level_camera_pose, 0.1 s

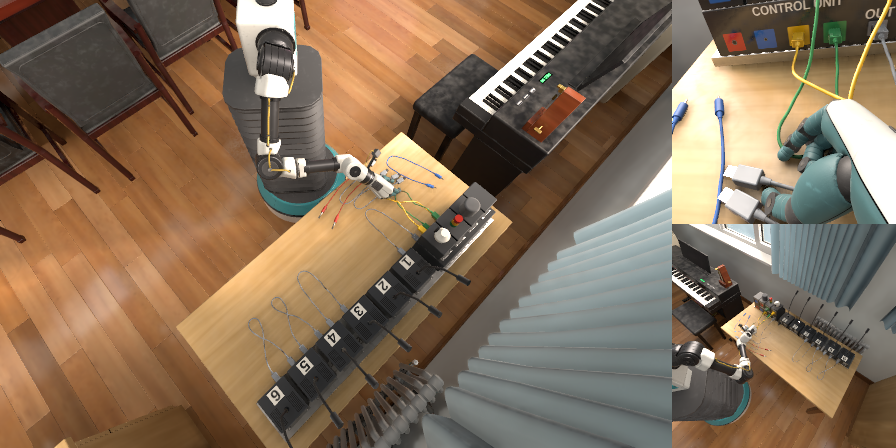R 243 1185 609, 59 70 39, 55 0 -83, 17, tips 15 25 124, 15 69 125, 7 44 74, -10 41 66, -22 39 59. Base. Camera 1199, 0 94 35, 100 0 0
R561796402559570539555500417017t500500500i500500500m500500500r500500500l500500500 B500500500

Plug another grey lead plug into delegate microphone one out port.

R560796404559571539555500417017m499500499r500500499l501500499
